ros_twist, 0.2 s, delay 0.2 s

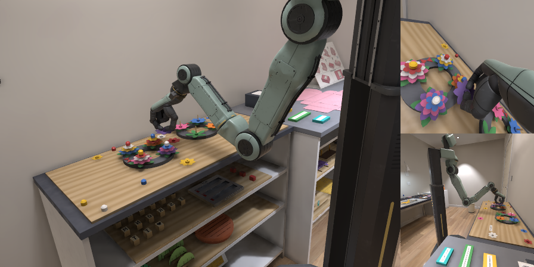R 534 -324 90, 0 1 -100, 89 -46 0, 2, tips 22 40 129, 24 69 131, 8 53 76, -13 51 68. Base. Camera 324 800 514, 6 -93 -37, -100 -4 -6

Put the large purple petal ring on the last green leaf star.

twist: {linear: {x: -0.181, y: -0.164, z: -0.006}, angular: {x: 0.01, y: -0.03, z: 0.05}}
gripper: {position: 0.000}
thumb: {thumb_x: 0.000, thumb_y: 0.000, thumb_z: 0.000}
index: {index_x: 0.000, index_y: 0.000, index_z: 0.000}
middle: {middle_x: 0.000, middle_y: 0.000, middle_z: 0.000}
ring: {ring_x: 0.000, ring_y: 0.000, ring_z: 0.000}
cmd_vel: {linear: {x: 0.000, y: 0.000}, angular: {z: 0.00}}
